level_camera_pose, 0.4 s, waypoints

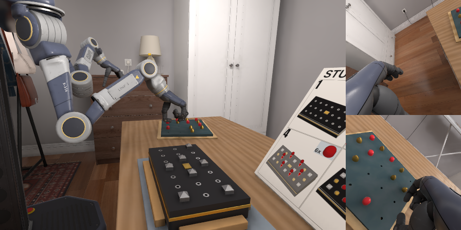R 9 190 743, 0 100 0, 96 0 30, 13, tips 18 27 106, 17 67 108, 7 43 74, -10 40 66, -22 39 59. L -335 54 1105, 1 100 -1, -85 0 -52, 96, tips 15 12 123, 21 -106 124, 4 -106 125, -13 -107 122, -28 -104 102. Base. Camera 248, 0 21 98, 100 0 0
R502548436500600500596500530013t500500500i500500500m500500500r500500500l500500500 L416514526501600499415500448096t500500500i500500500m500500500r500500500l500500500 B500500500

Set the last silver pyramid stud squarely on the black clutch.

R496551472500600500594500533012i500500499
